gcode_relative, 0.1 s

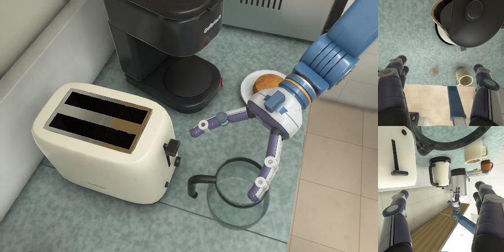R 511 -188 211, 51 78 -36, -83 56 3, 126, tips 0 -75 146, 12 74 147, -12 74 147. L 660 225 254, 0 0 -100, 0 -100 0, 126, tips 0 75 145, 12 -74 147, -12 -74 147. Camera 482 49 667, 20 -52 -83, -95 -32 -3

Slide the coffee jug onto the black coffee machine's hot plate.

T1 G91 G1 X-8.5 Y-5.2 Z-8.3 A0.3 B-0.6 C3.0 S126.1
